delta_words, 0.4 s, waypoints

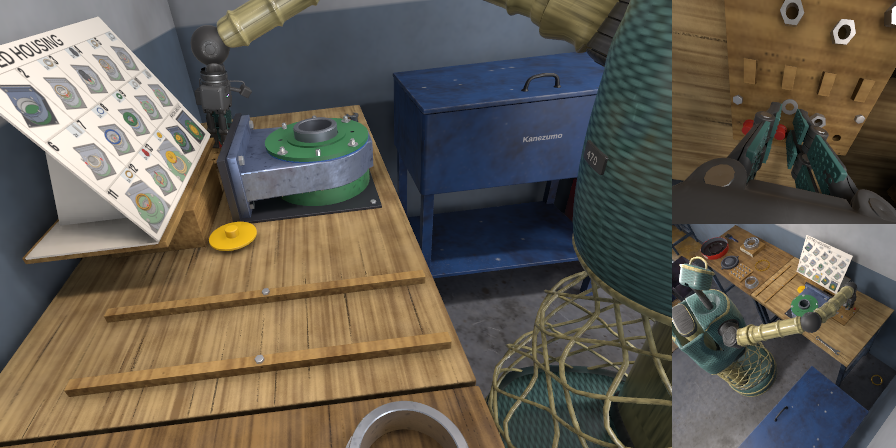R -337 379 1012, -13 99 1, -5 0 -100, 19. Base. Camera 1266, -5 55 83, 100 9 0

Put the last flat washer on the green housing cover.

R away 1 tipaway 0 close 3 B500500499
